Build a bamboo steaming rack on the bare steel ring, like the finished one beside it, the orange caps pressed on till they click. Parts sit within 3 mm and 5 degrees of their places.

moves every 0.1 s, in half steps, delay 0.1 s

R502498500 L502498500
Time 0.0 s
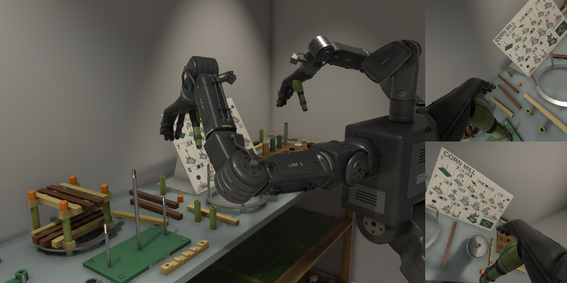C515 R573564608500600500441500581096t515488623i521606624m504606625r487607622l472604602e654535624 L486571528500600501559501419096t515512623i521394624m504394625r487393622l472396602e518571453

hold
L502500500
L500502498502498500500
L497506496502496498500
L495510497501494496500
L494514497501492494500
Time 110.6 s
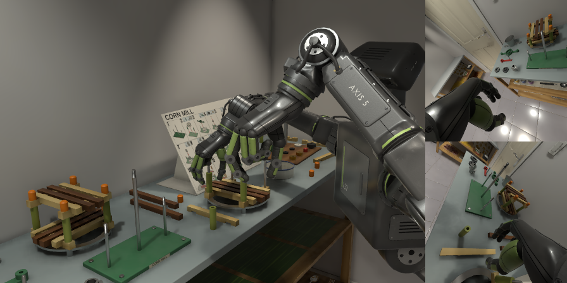C515 R501603536497600506411500454043t515518625i524575625m507576625r490539565l478539560e559566615 L522557420500600500599500514032t515477625i524429625m506429625r490460566l478461559e578555371

R507522420491462495500
R505524445495476497500
R504520467498486498500
R502512486498494498500
hold
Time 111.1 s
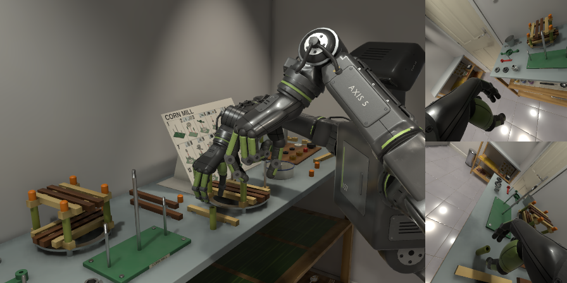C515 R502609520500600501426500433043t515518625i524575625m507576625r490540566l478539560e549567608 L522557420500600500599500514032t515477625i524429625m506429625r490460566l478461559e577555371

hold
hold
hold
R504512497t500506499i500496500m499495500
R503526495t500506499
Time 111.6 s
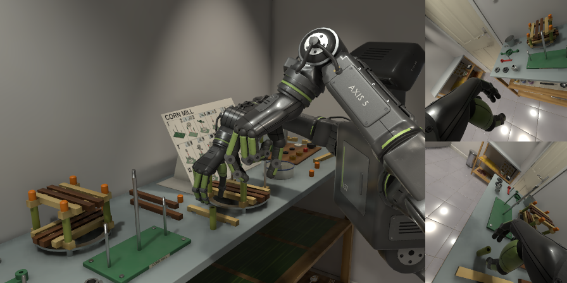C515 R502609520500600500426500433043t515518625i524575625m507575625r490540566l478539560e549568608 L522557420500600500599500514032t515477625i524429625m506429625r490460566l478461559e577555371

R503540495t500505500i500496500
R502544498t500503500i500496500m500496500
R502538502t500503500i500496500m500496500
R502524502t500503500i500496500m500496500
R502512502t500503500i500496500m500496500
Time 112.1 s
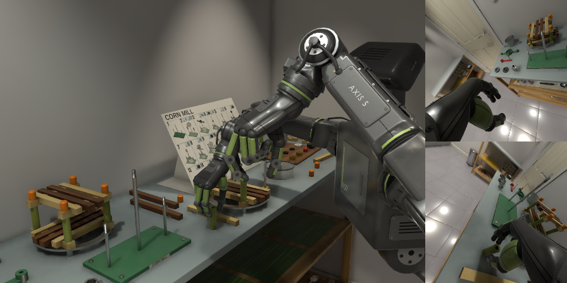C515 R503619519500600500426500433028t515525624i524568625m506568625r490540566l478539560e548572607 L522557420500600500599500514032t515477625i524429625m506429625r490460566l478461559e578555371

R502504500t500503500i500496500m500496500
Rt500503500i500496500m500496500
Rt500503500i500496500m500496500
Rt500504500i500496500m500496500
Ri500496500m500496500
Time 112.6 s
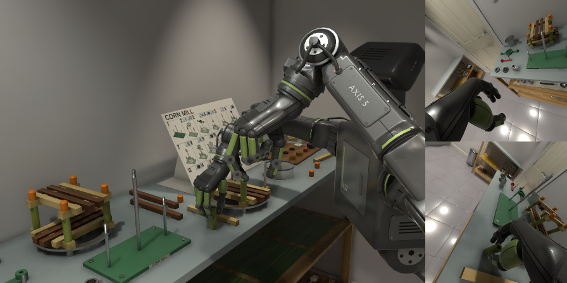C515 R503621519500600500426500433018t515529624i524562625m506562625r490540566l478539560e548573607 L522557420500600500599500514032t515477625i524429625m506429625r490460566l478461559e578555371

Rt500504500i500496500m500496500
Rt500499500i500496500m501500500
Ri500496500m500501500
Ri500495500
Ri500495500
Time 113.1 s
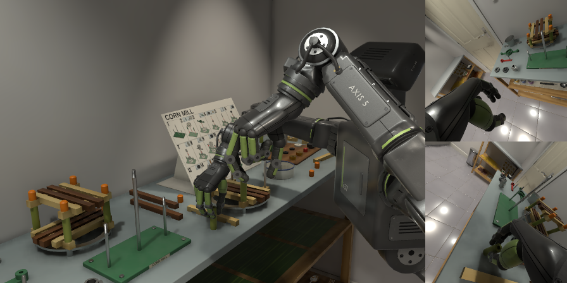C515 R503621519500600500426500433014t515530624i524556625m506561626r490540566l478539560e548573607 L522557420500600500599500514032t515477625i524429625m506429625r490460566l478461559e577555371

Ri500495500
Rt500505499i499499499m500497499l501500499
Rt500509498i499498498m500495498r500500498l501500498
Rt499505500i500499500m500495500r499500500l501500500
Rt500502500i500498500m500498499
